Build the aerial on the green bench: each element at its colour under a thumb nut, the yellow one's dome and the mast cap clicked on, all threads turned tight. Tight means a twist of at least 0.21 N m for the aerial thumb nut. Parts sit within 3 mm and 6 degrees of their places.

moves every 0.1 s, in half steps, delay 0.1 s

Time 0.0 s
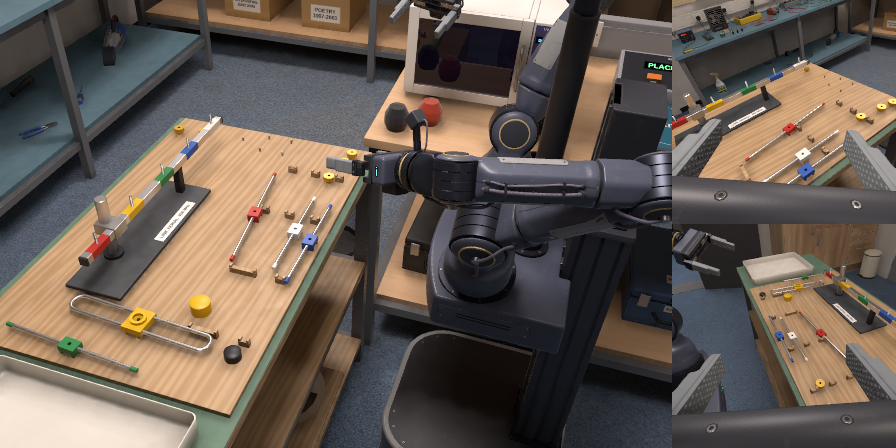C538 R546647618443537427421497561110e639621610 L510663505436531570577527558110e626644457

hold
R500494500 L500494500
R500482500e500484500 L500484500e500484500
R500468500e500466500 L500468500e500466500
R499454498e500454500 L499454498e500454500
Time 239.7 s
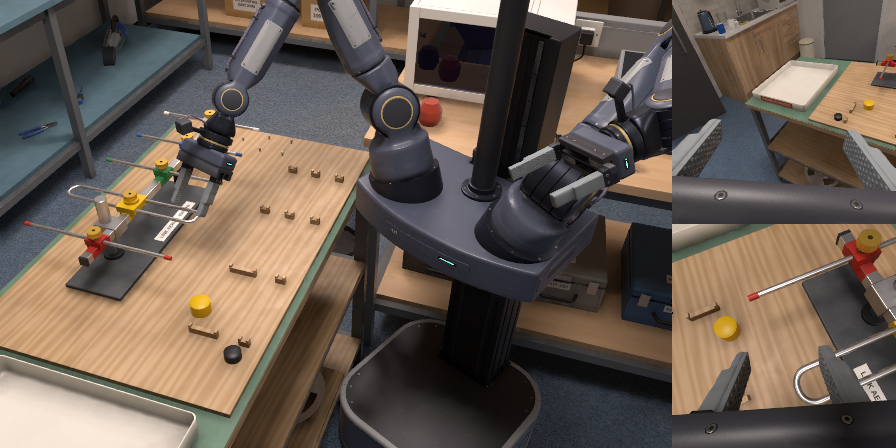C538 R429701510461576448420500560061e487600581 L572637447410531468476527593110e661618535

R521544400478494514500e419554471
R520554406480494513500e414564460
R518564414482494512500e412578457
R517570427485496510500
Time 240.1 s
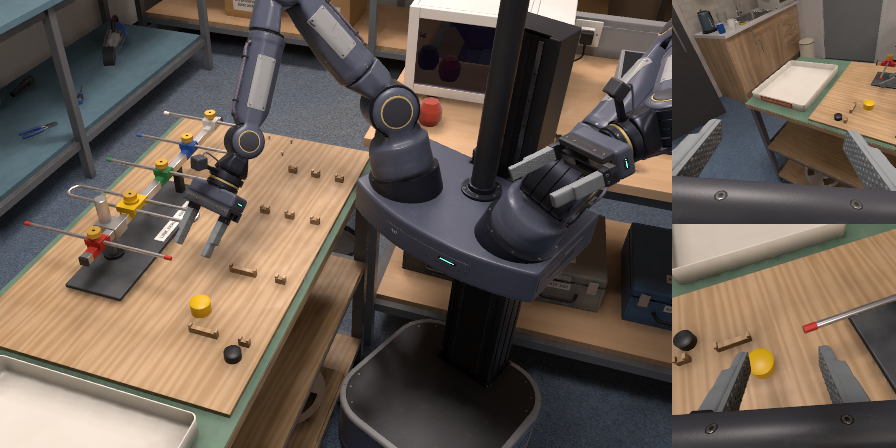C538 R433710493457565438418500557061e474608576 L572637447410531468476527593110e661618535

R513572444487498509500
R510562460490498507500
R506540480
hold
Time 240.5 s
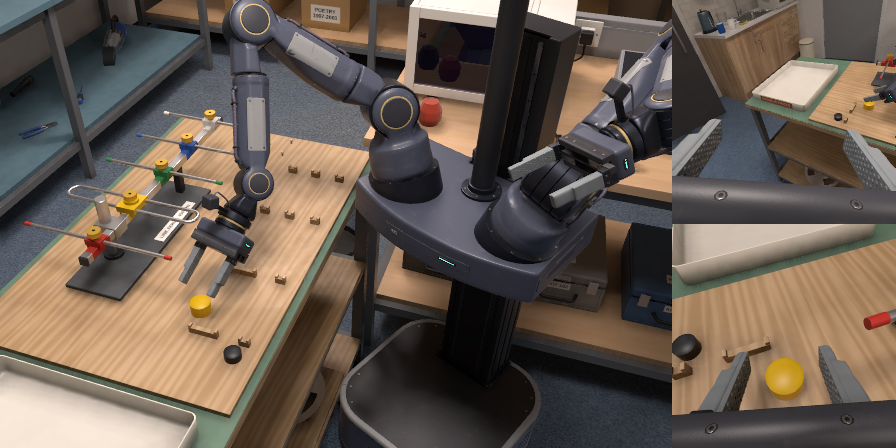C538 R435725482455558432417501555061e458628568 L572637447410531468476527593110e661618535

hold
hold
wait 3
R499498503
hold
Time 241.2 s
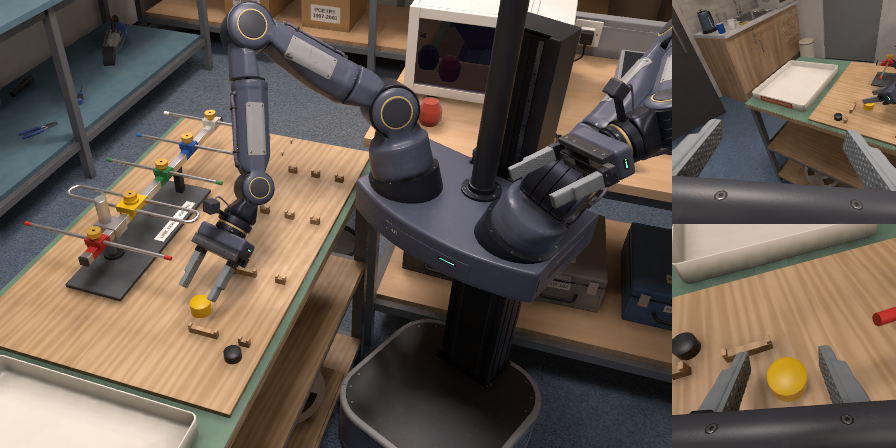C538 R435725482455558432417501555061e458628567 L572637447410531468476527593110e661618535

hold
hold
R501512497
R498524494
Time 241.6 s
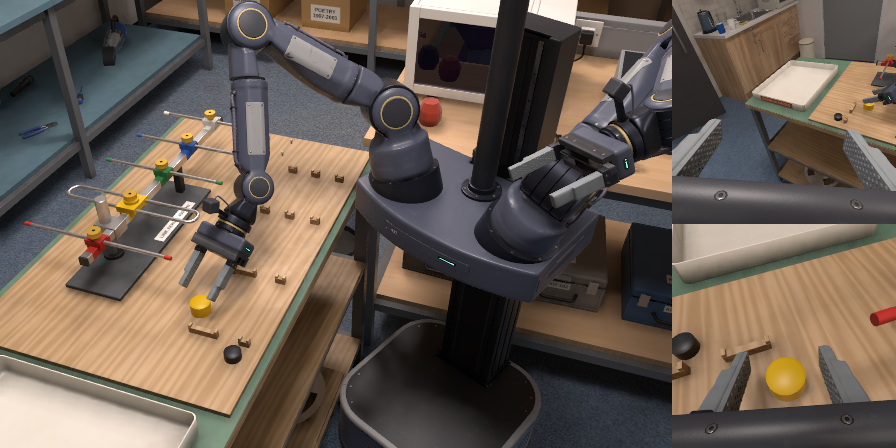C538 R435725482455558432417501555061e458628568 L572637447410531468476527593110e661618535

R498530494501500502500
R501530497
R502528499
R501526502500500500460
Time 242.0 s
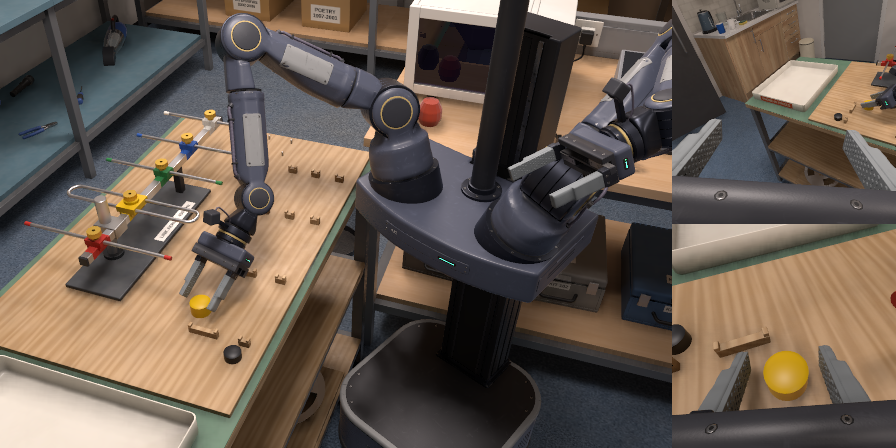C538 R435732481455558432417500555061e455635565 L572637447410531468476527593110e661618535

R501516502500500500460
R501506502500500500460
hold
R501500502500500500460
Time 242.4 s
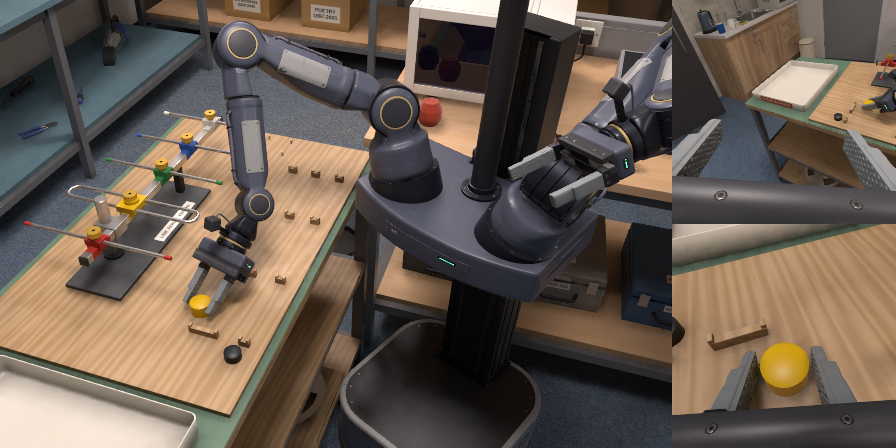C538 R435734481455558432417500555041e454637565 L572637447410531468476527593110e661618535

R500500500498500501490
R500500500500500500490
R501500502500500500490
hold
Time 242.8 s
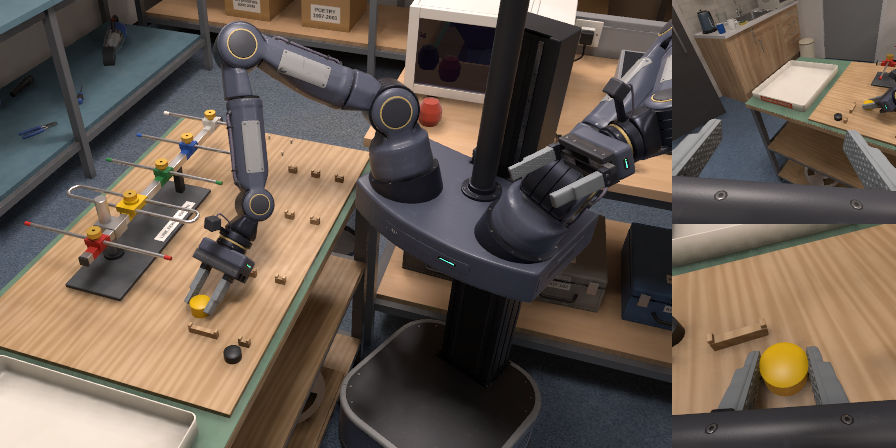C538 R435734481455558432417500555040e454637565 L572637447410531468476527593110e661618535

hold
hold
R500474500
R500448500
R502422499e539428508
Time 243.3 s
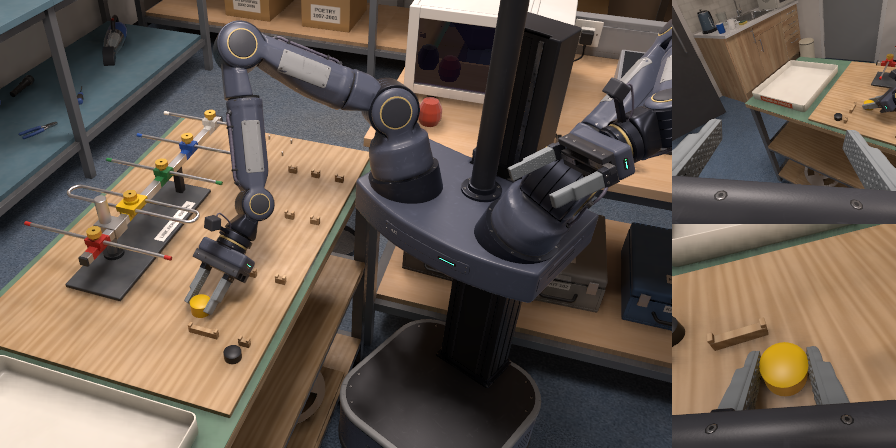C538 R434731481455558432417500555040e456633566 L572637447410531468476527593110e661618535

R501408502e549416513
R499396506500502500500e561408520
R494394513500506500500e568412525
R480406539500516500500e572422530
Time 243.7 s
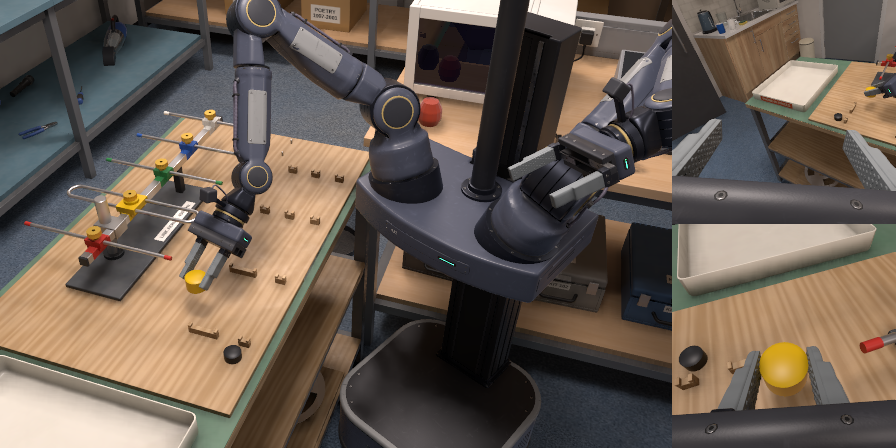C538 R434712481454558432417500556040e468615570 L572637447410531468476527593110e661618535

R465426568500526500500e568434532
R454454587500534500500e555452529
R449472595500538500500e544466524
R447484599500540500500e532476520
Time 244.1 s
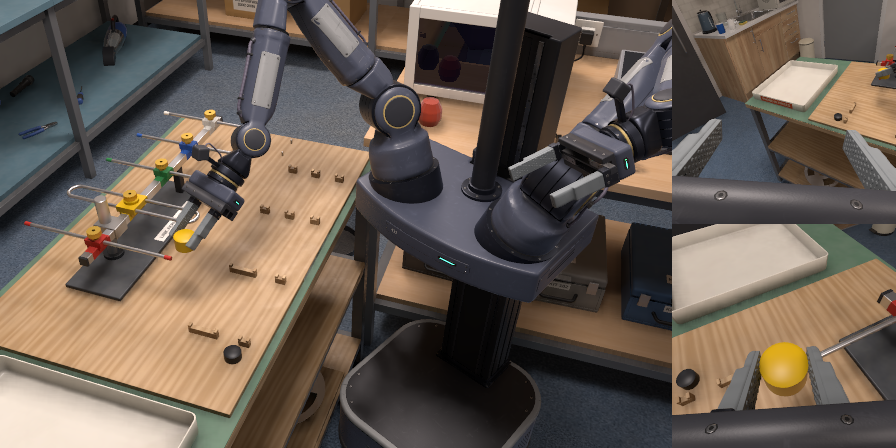C538 R427699496442558443430500571040e480604576 L572637447410531468476527593110e661618535

R450492599500540500500e524484515
R448494600501540502500e520488513
R452496598501538502500e517492511
R451498601500540500500e513492508
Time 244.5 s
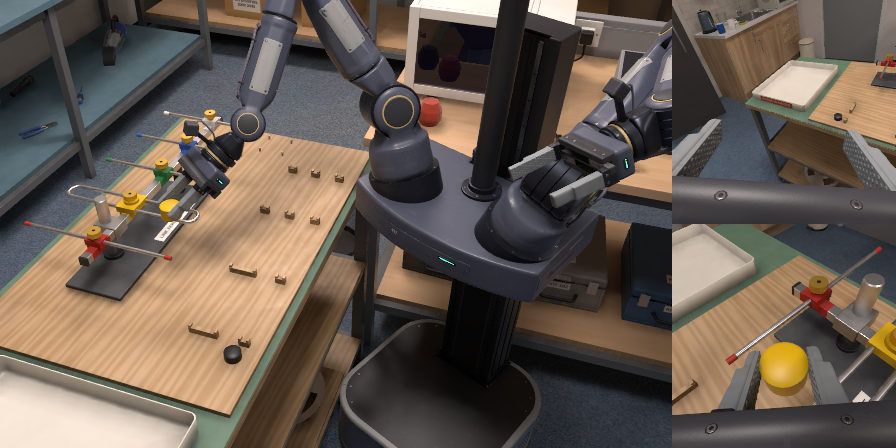C538 R418697513430558458449500586040e483602579 L572637447410531468476527593110e661618535

R453498597500538500500
R460500581500532500500
R469500566500526500500
R483502537500516500500
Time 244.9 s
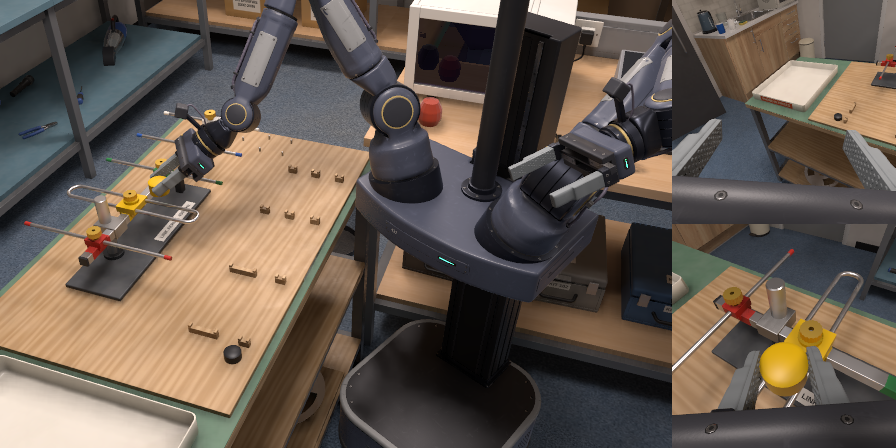C538 R408697533421558478473500596040e485601580 L572637447410531468476527593110e661618535

hold
R501500502
hold
R497498499
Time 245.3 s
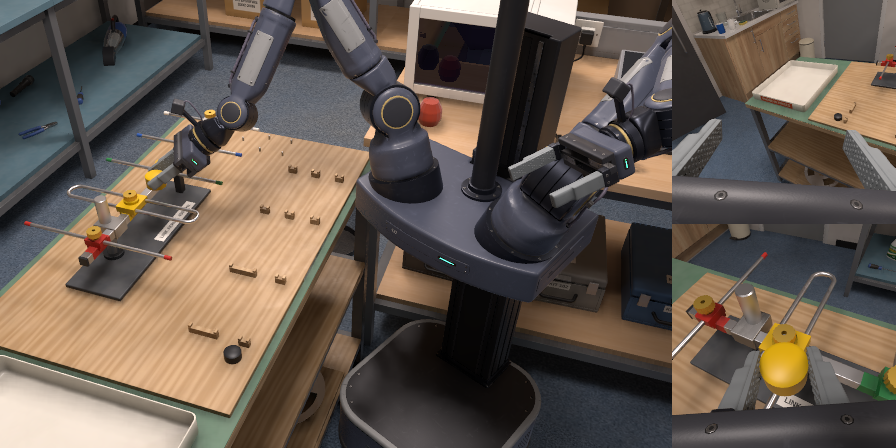C538 R406698538420558484480500598040e485601580 L572637447410531468476527593110e661618535

R483498496
R468500492
R459502491
R456502491
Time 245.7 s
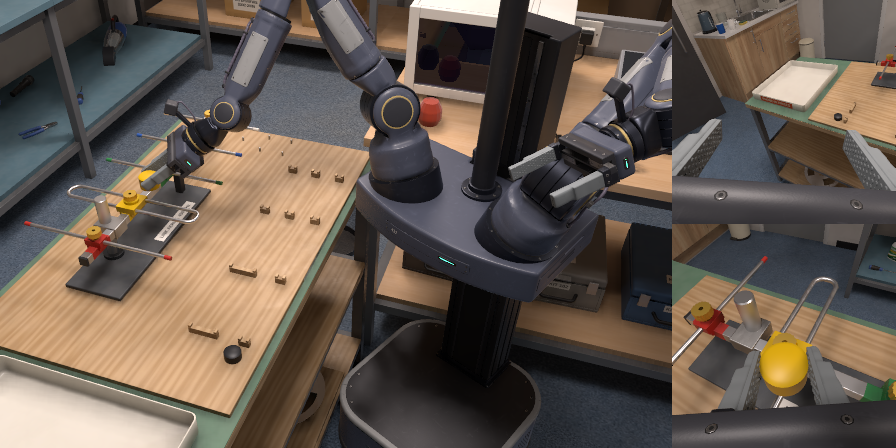C538 R401698537420558483480500598040e484602580 L572637447410531468476527593110e661618535

R460502493
R467504493
R477508494501500502500
R486512497
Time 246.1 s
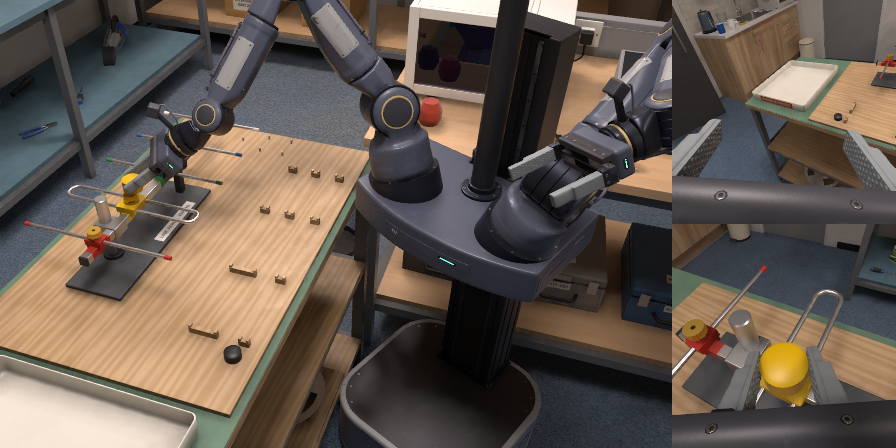C538 R393699535420558484480500598040e479605577 L572637447410531468476527593110e661618535

R494514499
R498514501
R500514500
R500514500
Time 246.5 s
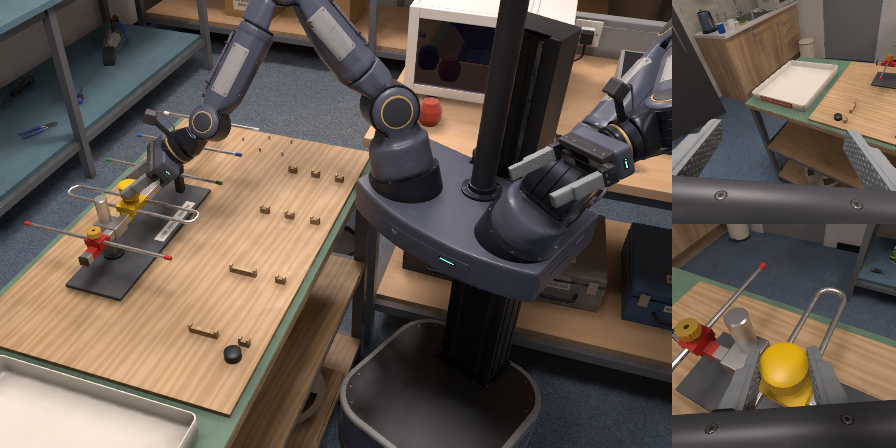C538 R392702535420557484480500598040e476607577 L572637447410531468476527593110e661618535

R500514500
R500512500
R500510500
R503508501
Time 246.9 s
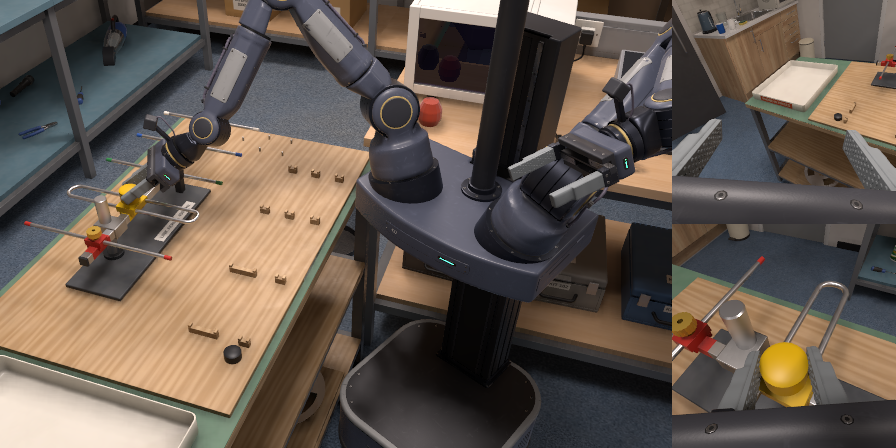C538 R391705535420557484480500598040e473609577 L572637447410531468476527593110e661618535

hold
hold
R500508500
R500512500
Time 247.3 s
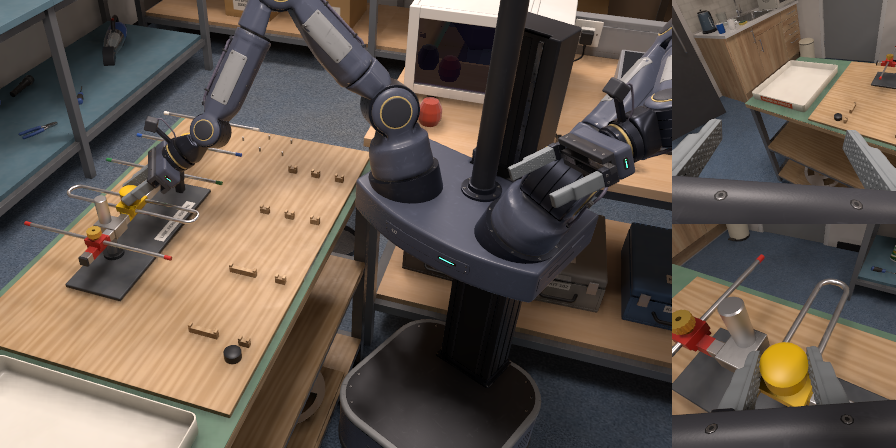C538 R392706535419557484480500598040e473610577 L572637447410531468476527593110e661618535

R501518502
R501522502
R501524502
R501526502
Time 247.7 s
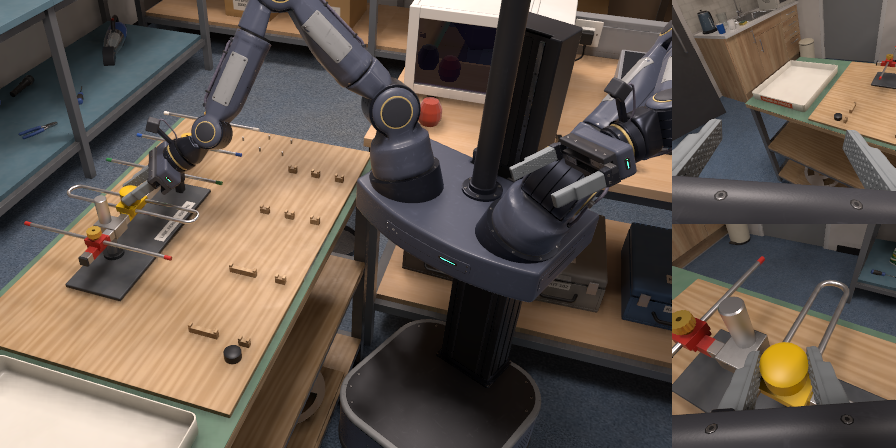C538 R392706535418555484480499598040e472611577 L572637447410531468476527593110e661618535

hold
hold
R501514502
R501506502
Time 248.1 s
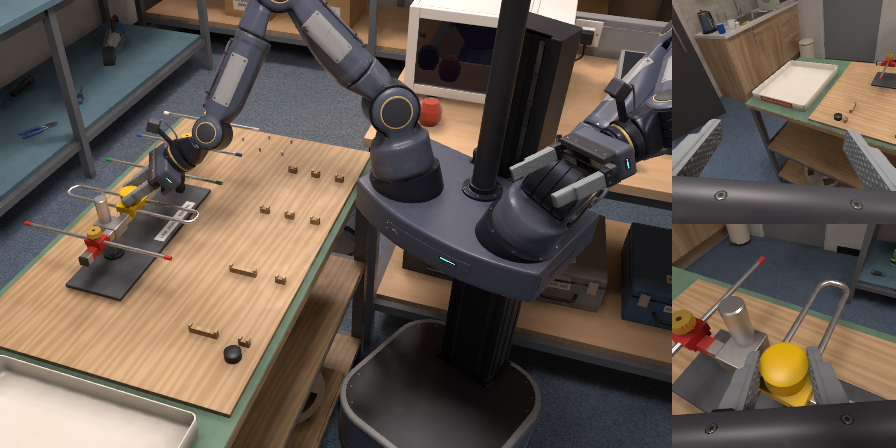C538 R392706535418555483480500598040e472611577 L572637447410531468476527593110e661618535

R501500502
R501494502
hold
hold
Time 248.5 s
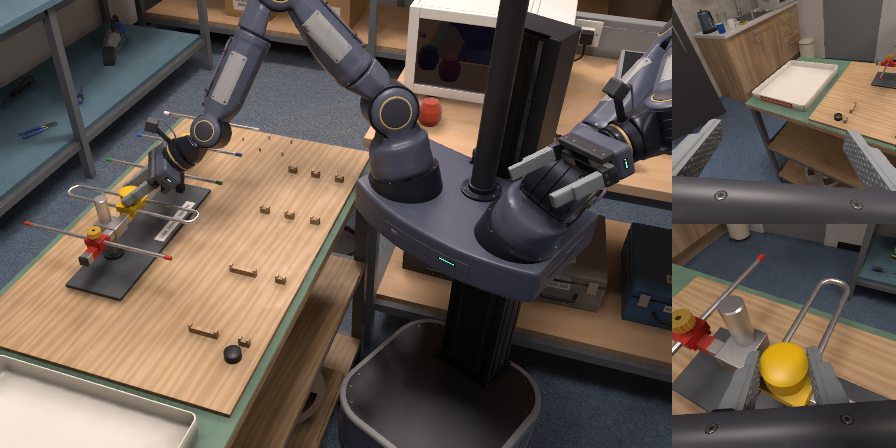C538 R392706535420557484480500598040e473610577 L572637447410531468476527593110e661618535

hold
R500494500500500500514
R500496500
hold
hold
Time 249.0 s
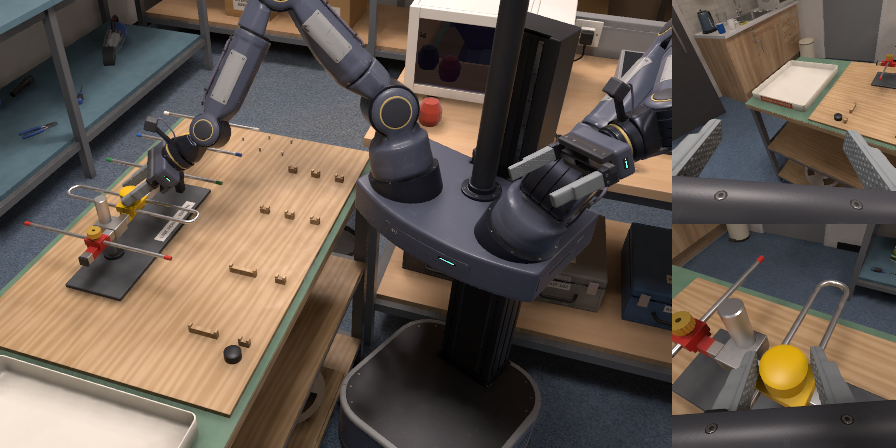C538 R391705535419557484480500598053e473610577 L572637447410531468476527593110e661618535

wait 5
R503500501
hold
hold
hold
R511478498
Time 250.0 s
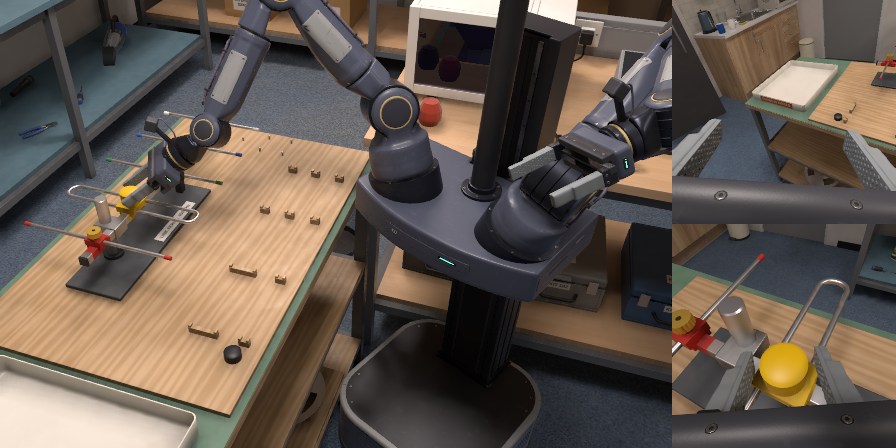C538 R392706535420557484480500598054e473610577 L572637447410531468476527593110e661618535

R523458492500496500500
R540450469500488500500
R553460446500480500500
R561478425500474500500
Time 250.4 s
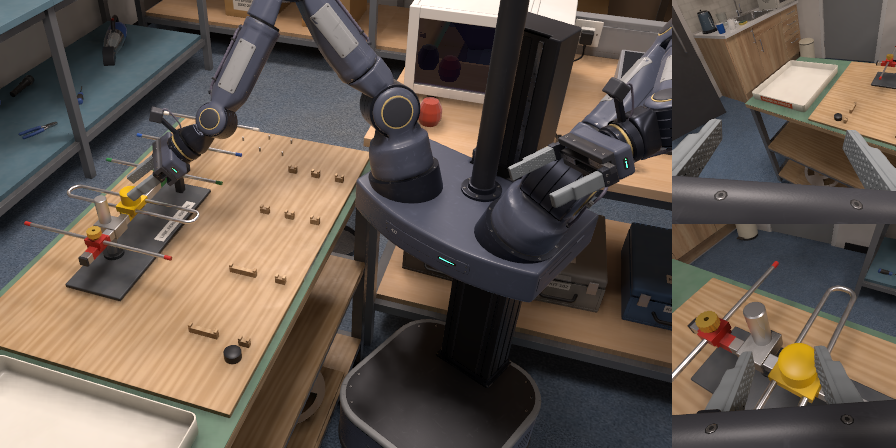C538 R399697529421557477472500596054e480604578 L572637447410531468476527593110e661618535

R563494414500468500500
R564506408500466500500
R566512407500466500500
R568514406500466500500
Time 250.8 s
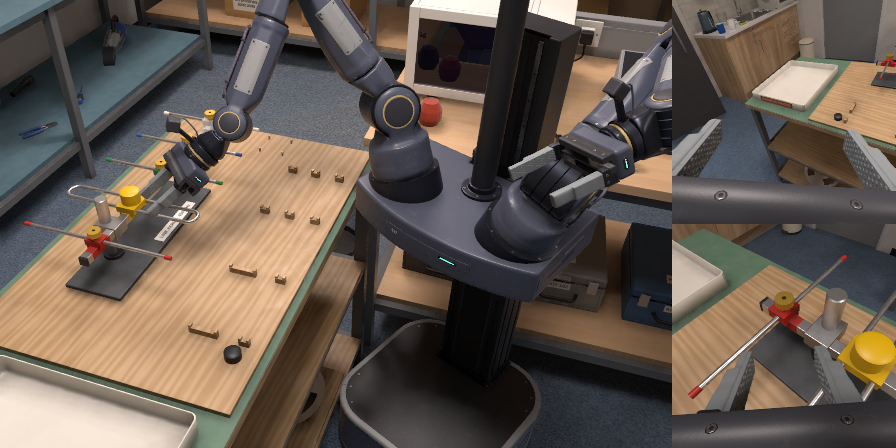C538 R412698511428557460451500587054e480604576 L572637447410531468476527593110e661618535

R567514409500468500500
R565516410500468500500
R567520409500466500500
R567524411499468498500e475522466
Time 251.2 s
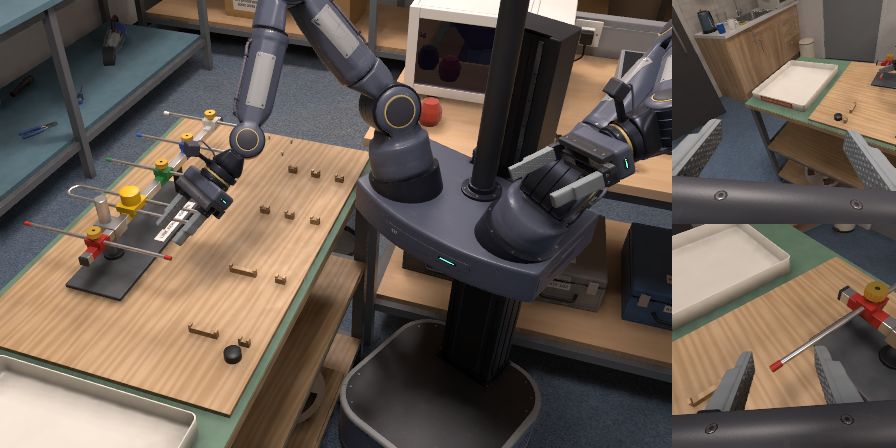C538 R424701494438557447435499576054e477606573 L572637447410531468476527593110e661618535

R566526414499468498500
R566534414500468500500
R562538419500470500500
R562546419500470500500
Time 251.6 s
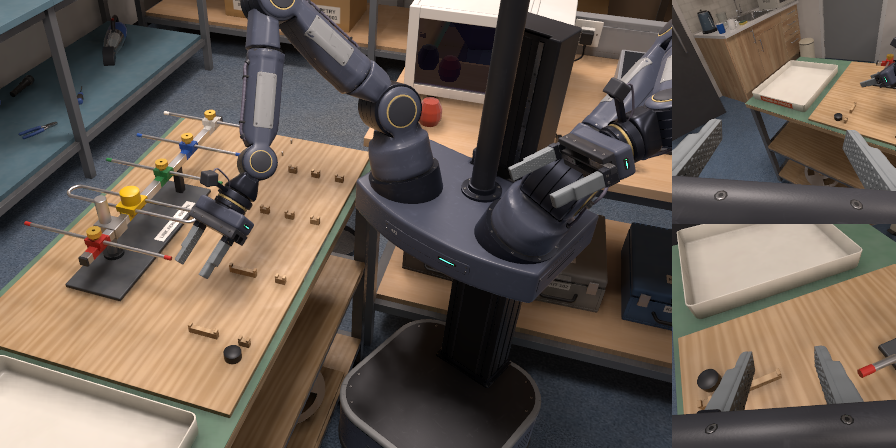C538 R437707476451558434419499559054e471612565 L572637447410531468476527593110e661618535

R560552423500470500500
R559560426500472500500
R555562431500474500500
R547560443500478500500e471564452
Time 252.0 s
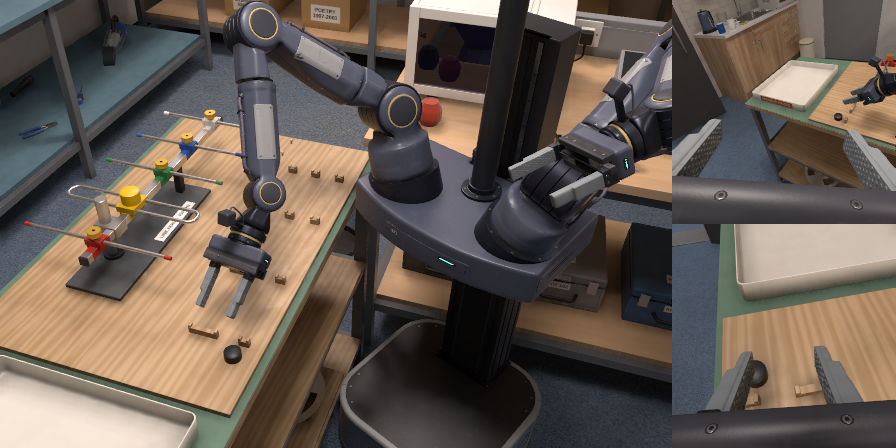C538 R449719460466558426409499542054e463623555 L572637447410531468476527593110e661618535

R535548458499482498500e480550465
R521528477e489532479
R508510495500496500500
R503498501
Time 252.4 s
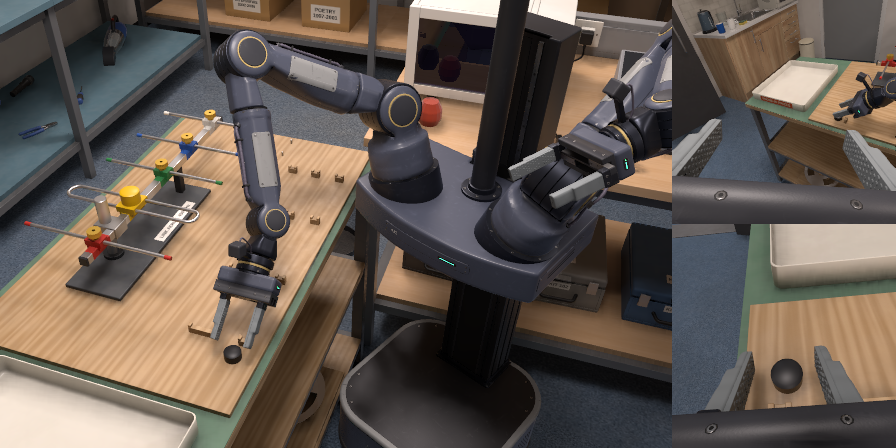C538 R455728452474558423405500532054e458634547 L572637447410531468476527593110e661618535

hold
R500500500
R498512497
R496526493
R497534495
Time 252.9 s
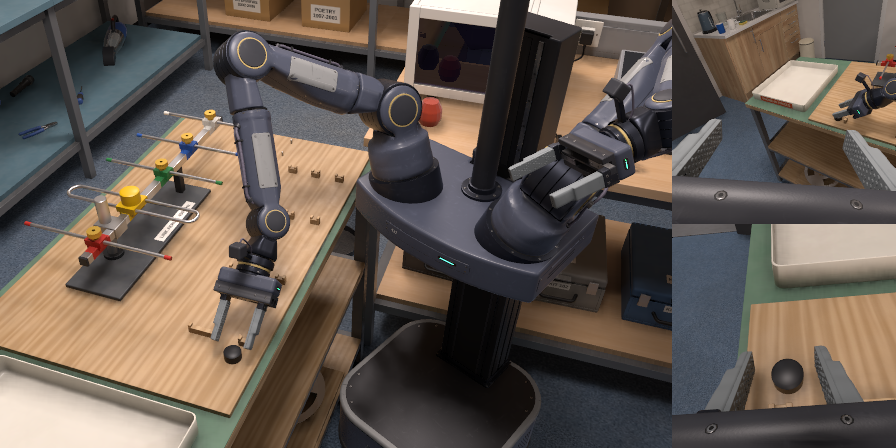C538 R455729451474558423405500532054e457637546 L572637447410531468476527593110e661618535

R499532498498500501460
R501520502498500501460
R501508502500500500460
hold
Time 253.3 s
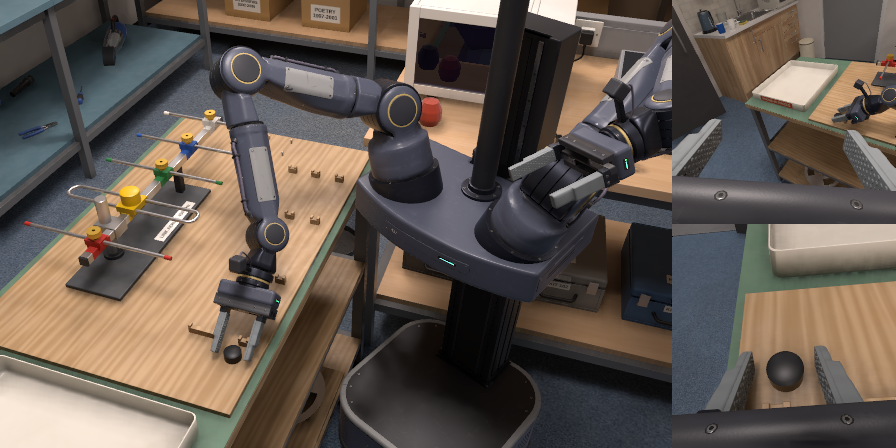C538 R454735451474558423405500531050e455642545 L572637447410531468476527593110e661618535

R501498502500500500460
R501498502500500500468
hold
hold
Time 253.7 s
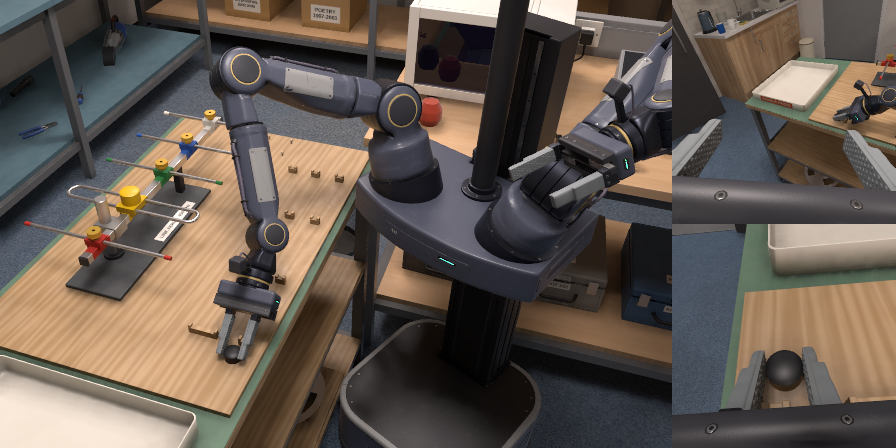C538 R454735451474558423405500531032e455642545 L572637447410531468476527593110e661618535

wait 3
R501498502
hold
hold
R499474506500502500500
R495448510500504500500
R482428524500510500500
R466428539500516500500
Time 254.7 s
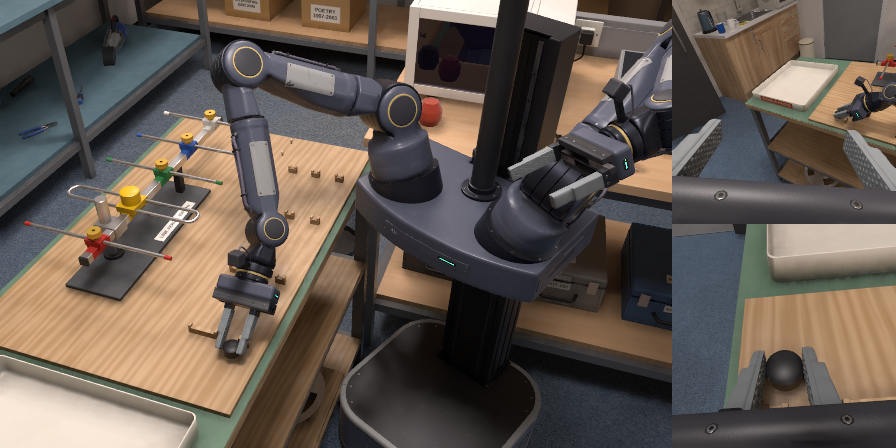C538 R454730452473558423406500533032e457637546 L572637447410531468476527593110e661618535

R451432556500522500500
R439438568500528500500e536432544
R433440577500532500500e540434543
R431442578500534500500e542438542
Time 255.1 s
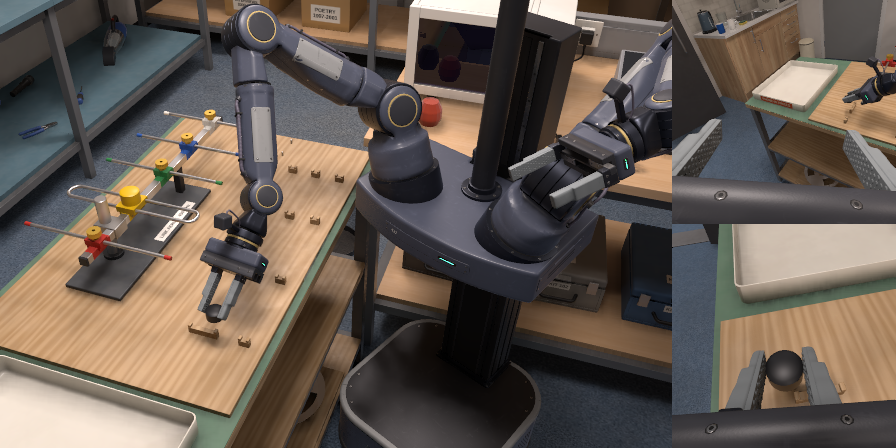C538 R443715464460558429413500549032e465619557 L572637447410531468476527593110e661618535

R431446581500534500500e541444540
R429450582500534500500
R430454583501534502500
R429458585501536502500
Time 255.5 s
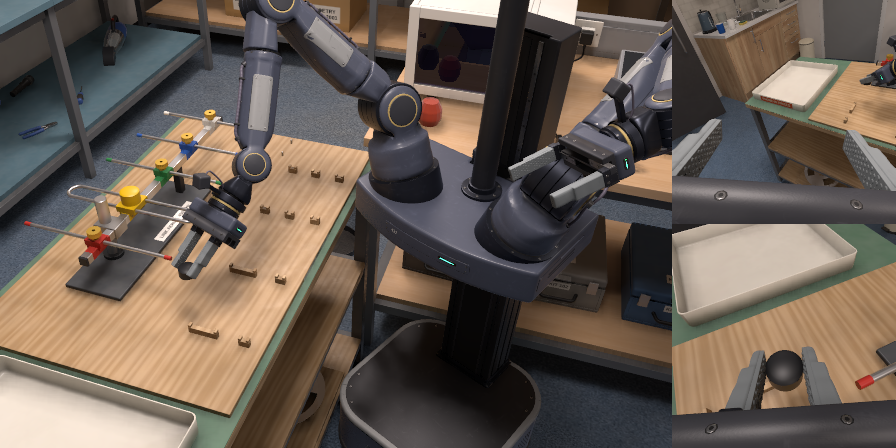C538 R430705478446558439425500566032e471611564 L572637447410531468476527593110e661618535

R427462586500536500500
R427466586500536500500
R426470588500536500500
R430472586501536502500
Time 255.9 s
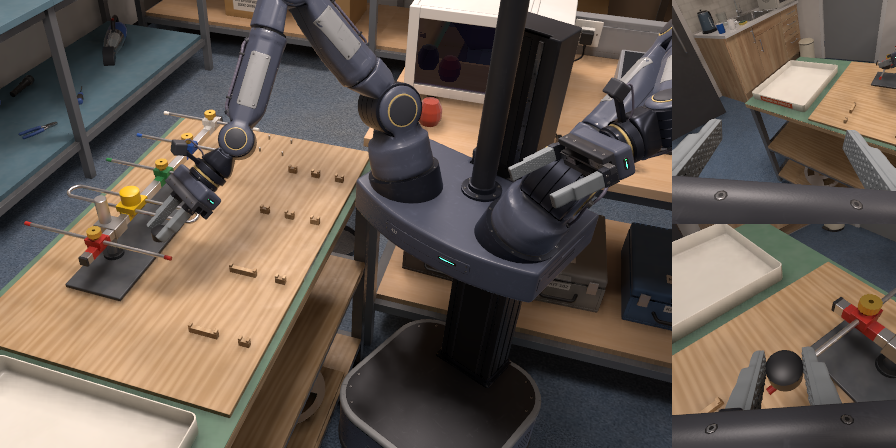C538 R415697496433558454444500583032e478605569 L572637447410531468476527593110e661618535

R427474590501538502500
R431476588500536500500
R435478583500534500500
R445484569500528500500
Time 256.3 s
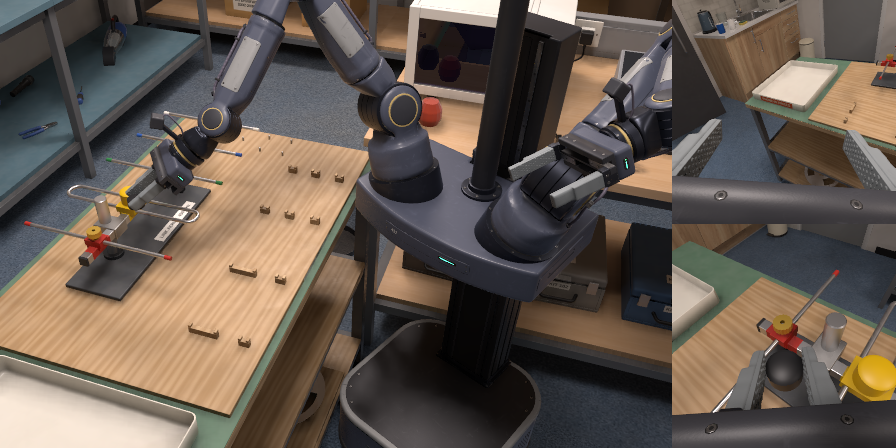C538 R398691517422558476470500595032e482602571 L572637447410531468476527593110e661618535

R467490541501518502500
hold
R501498502
hold
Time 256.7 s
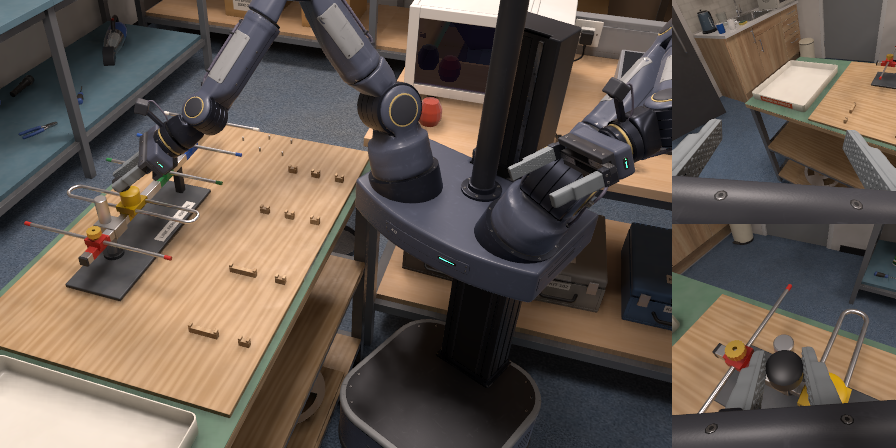C538 R392690524420558484480500598032e482602570 L572637447410531468476527593110e661618535

hold
hold
R486502497
R472504494
R464504492
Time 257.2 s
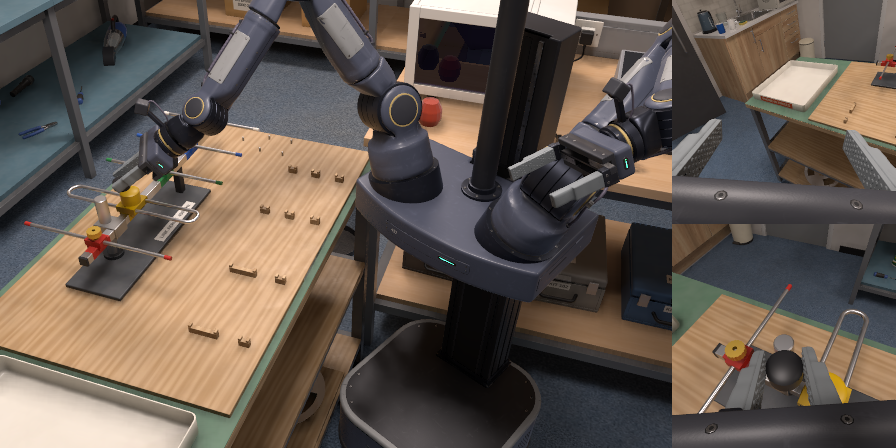C538 R392690524420558484480500598032e482602570 L572637447410531468476527593110e661618535

R465502494
R472504494
R478506495
R483508496
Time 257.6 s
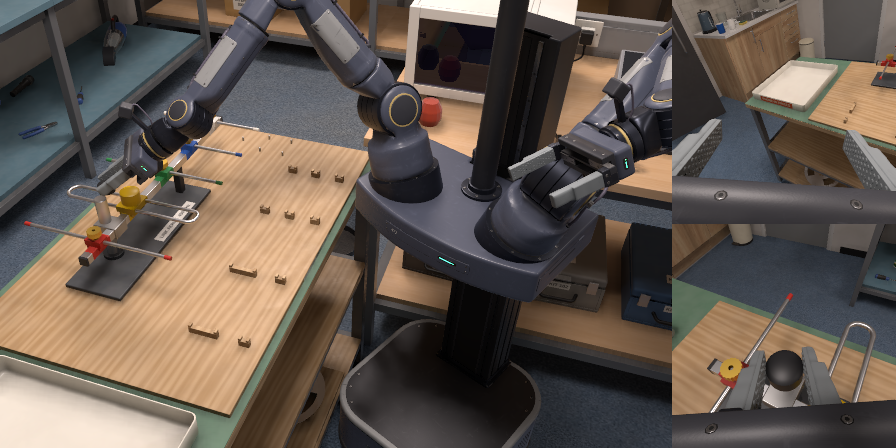C538 R385691522420558484480500598032e478605567 L572637447410531468476527593110e661618535

R487510499499500498500
R493510500
R497510499
R497508499
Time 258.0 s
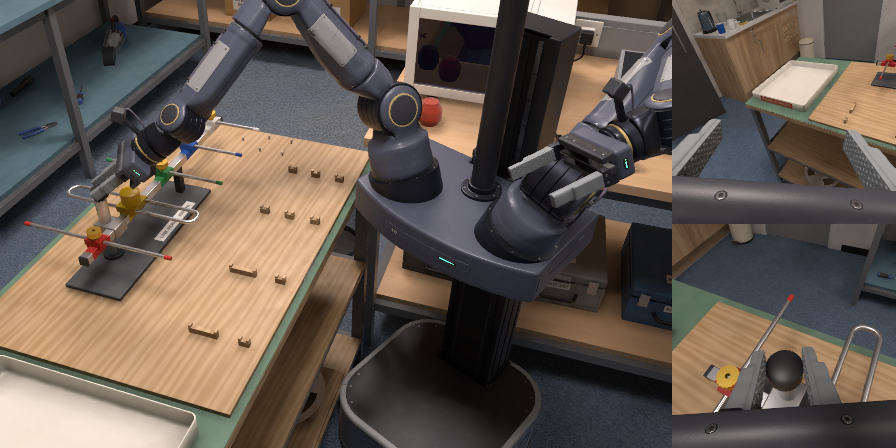C538 R381694522420558484480500598032e475607565 L572637447410531468476527593110e661618535

R497508499
R499508498
R502510499
R500514500
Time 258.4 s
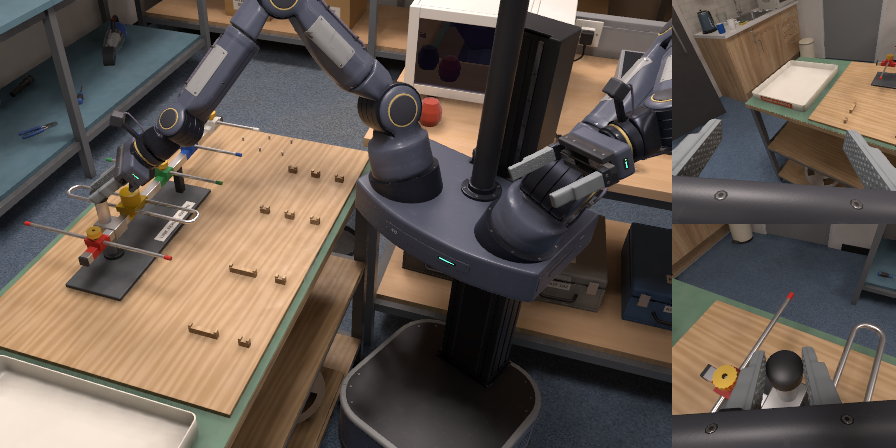C538 R381696521420558484480500598032e474608565 L572637447410531468476527593110e661618535

R501516502
R501510502
hold
hold
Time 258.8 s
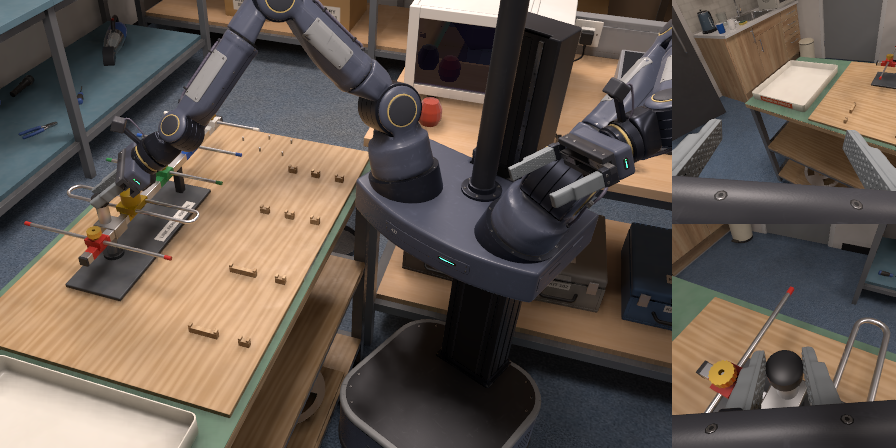C538 R381698521420558484480500598032e472610565 L572637447410531468476527593110e661618535

R501508502
R501514502
R501518502
R501522502
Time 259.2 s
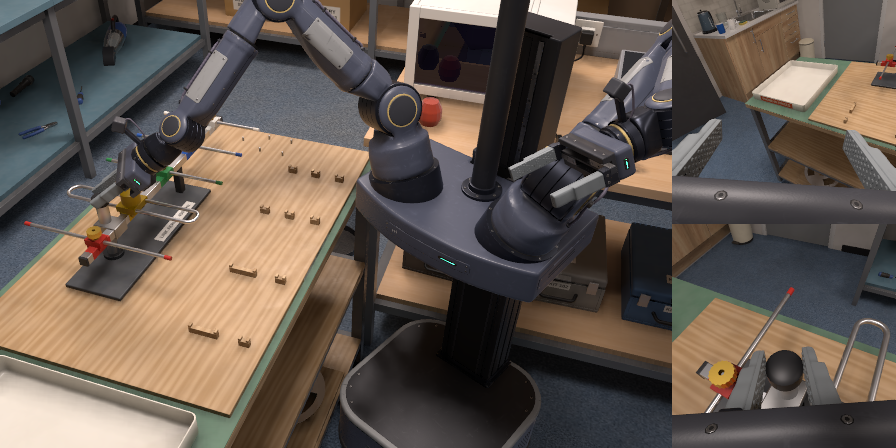C538 R381698521420557484480500598032e472610566 L572637447410531468476527593110e661618535

R501524502
R501524502
hold
hold
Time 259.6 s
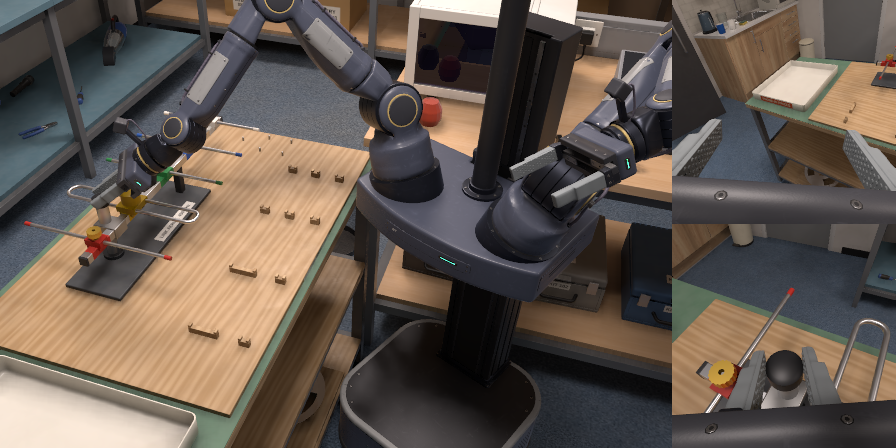C538 R381698521419556484480500598032e471611566 L572637447410531468476527593110e661618535

R500516500
R500506500
R501500502
R501496502
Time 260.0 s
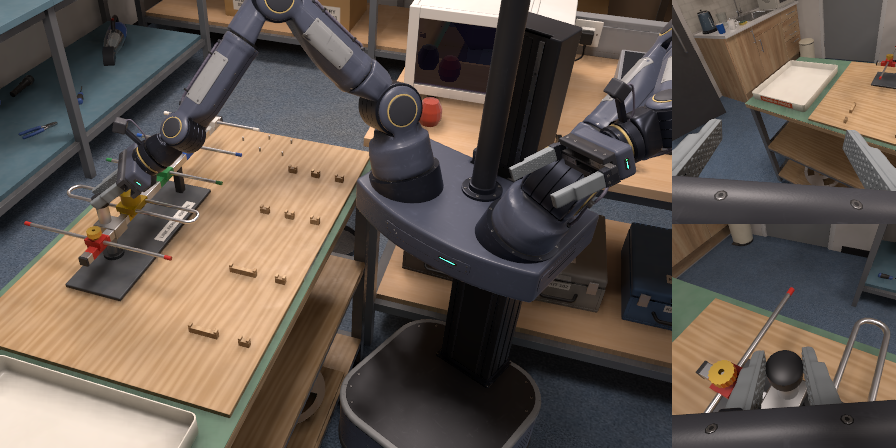C538 R381698521420557484480500598032e472610566 L572637447410531468476527593110e661618535

R501494502
hold
hold
R500496500500500500514
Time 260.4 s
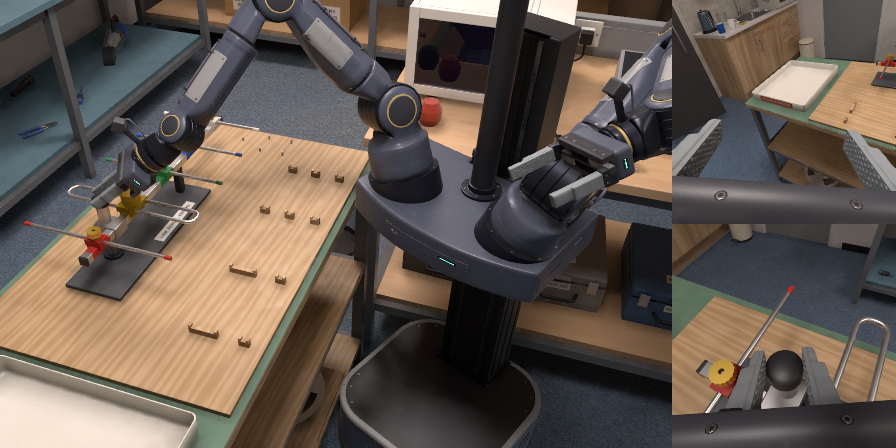C538 R381699521420558484480500598032e472610565 L572637447410531468476527593110e661618535

hold
hold
hold
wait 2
R503500501
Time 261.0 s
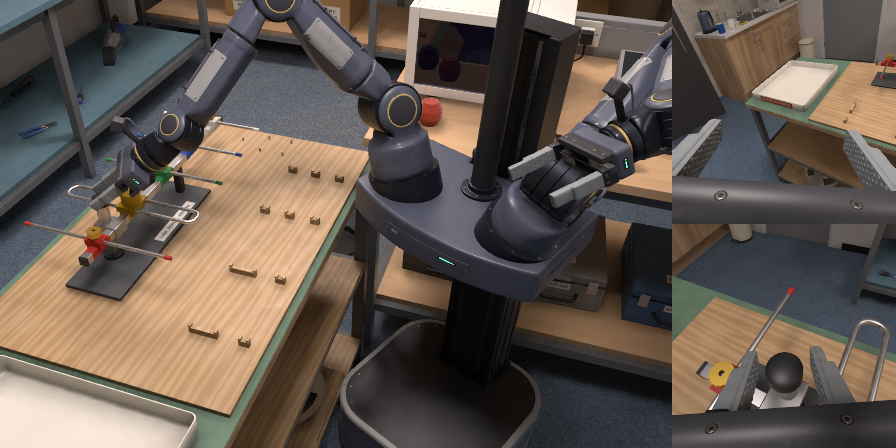C538 R381698521420558484480500598046e472610565 L572637447410531468476527593110e661618535

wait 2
R509482503e516486499
R520462506e531472504
R539446508e545460514
R555444512e553456523
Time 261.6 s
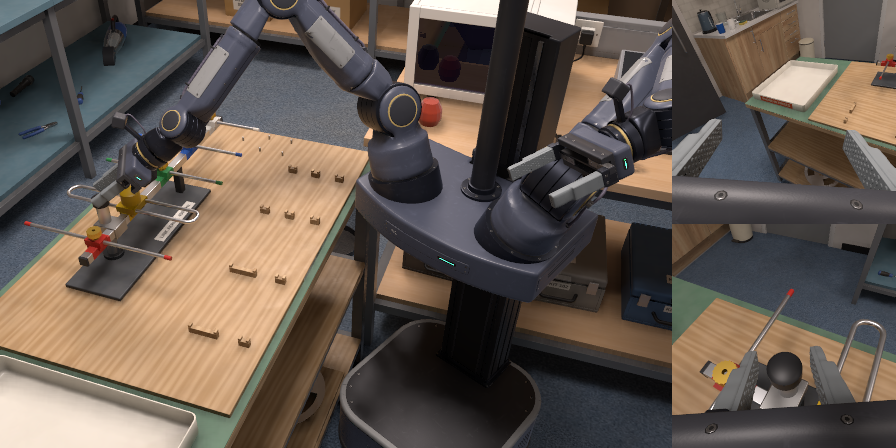C538 R383693522420558484480500598046e478605566 L572637447410531468476527593110e661618535

R570448516e561456532
R580456517500500500524
R583462518
R577466516
